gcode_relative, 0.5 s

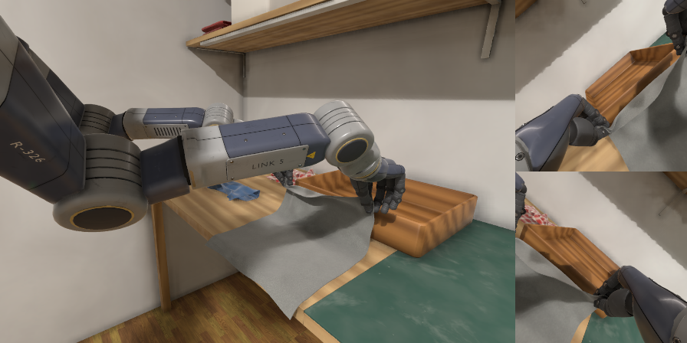R 673 -118 864, 33 5 -94, 93 17 33, 0, tips 15 43 125, 23 51 126, 4 49 126, -13 47 122, -28 49 110. L 664 119 854, 33 -6 -94, -93 16 -33, 0, tips 13 -43 125, 23 -53 126, 5 -48 125, -12 -47 122, -27 -49 110. Base. Camera 198 -398 1070, 56 78 -27, 81 -58 1

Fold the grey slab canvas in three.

T1 G91 G1 X-39.0 Y-3.0 Z-12.3 A1.2 B-5.1 C0.8 S0.3
T2 G91 G1 X-32.5 Y-3.0 Z-11.9 A-0.7 B-4.9 C1.2 S0.0
